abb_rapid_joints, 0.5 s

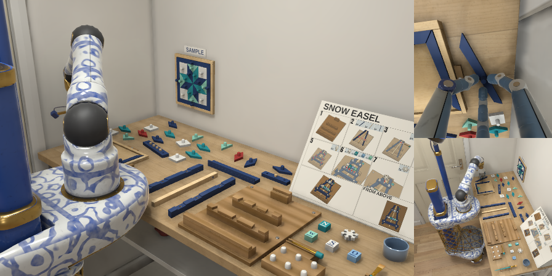R joints -52 58 17 70 -17 54 18, 338 515 34, 0 1 -100, 60 80 1, 20, tips 0 -17 147, 15 9 147, -16 9 147. Torso joints 533. Base. Camera -516 -963 696, 67 64 -37, 69 -72 0
MoveAbsJ [-52.2,57.8,16.8,69.7,-17.1,54.4,17.9], vmax, fine, tool0;
g_MoveTo 19.5;
Set_thumb [0.0,-17.1,146.7];
Set_index [15.4,8.9,146.8];
Set_middle [-15.9,9.2,146.6];
Set_torso [533.0];
Set_base [0.0,0.0,0.0];

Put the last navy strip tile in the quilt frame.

MoveAbsJ [-52.4,59.0,16.5,69.3,-17.2,53.6,18.4], vmax, fine, tool0;
g_MoveTo 0.0;
Set_thumb [0.0,-8.8,146.7];
Set_index [8.1,4.5,145.9];
Set_middle [-9.5,6.1,145.5];
